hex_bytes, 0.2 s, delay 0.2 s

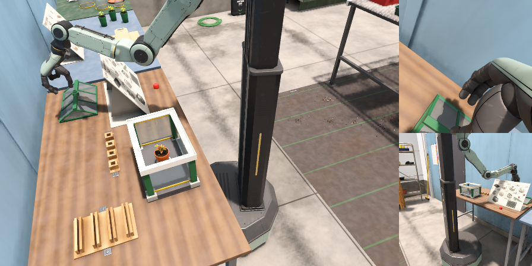R -669 685 1114, 10 99 11, -95 13 -29, 50, tips 20 22 149, 31 91 150, 8 91 150, -13 48 80. Base. Camera 857, -4 67 74, 100 6 0

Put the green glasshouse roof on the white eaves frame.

6857E78EA8147DE7FC8FE800800800800800800800800800800800800800800800
